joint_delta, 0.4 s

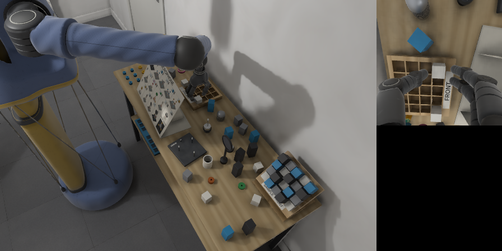R joints 89 34 -122 94 -58 -3 -36, 758 -223 85, 0 0 -100, -100 -10 0, 51, tips 0 -37 176, 15 36 178, -15 36 178. Torso joints 894. Base. Camera 246 -1256 1296, 24 56 -79, 92 -40 0

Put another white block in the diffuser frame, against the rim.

R548588504538488530505501t500500500i500501500m500501500 T497 B500500500
